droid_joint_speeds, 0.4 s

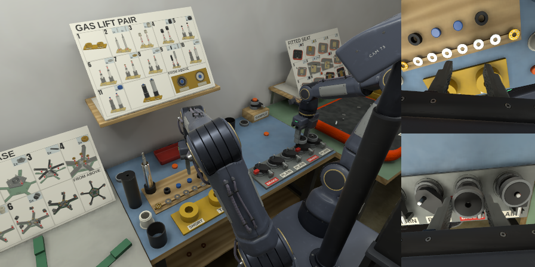R joints 4 -5 -15 117 -23 64 -2, 307 -359 840, 0 0 -100, -12 -99 0, 49. L joints -21 20 -1 97 -20 71 0, 430 127 873, 0 0 -100, -47 -88 0, 48. Torso joints 334. Base. Camera -136 539 1507, 65 -51 -56, -63 -77 -4

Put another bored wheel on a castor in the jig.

[0.01, 0.03, -0.02, 0.03, 0.00, -0.07, -0.01, 0.64, 0.00, 0.00, 0.00, 0.00, 0.00, 0.00, 0.00, 0.57, 0.000, 0.000, 0.000, 0.000]
